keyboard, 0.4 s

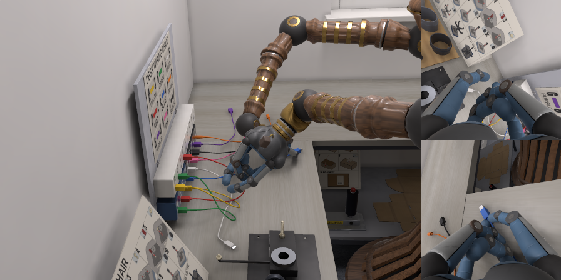R 250 951 1564, 59 68 43, -55 73 -40, 0, tips 0 27 137, 10 -5 176, 0 -26 94, -11 -5 176. L 12 717 1044, -73 63 -26, -59 -77 -22, 0, tips 0 -27 137, 17 0 179, 0 26 93, -17 0 179. Base. Camera 962, -3 49 87, 100 6 0

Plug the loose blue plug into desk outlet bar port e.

R> d2 r4 w1
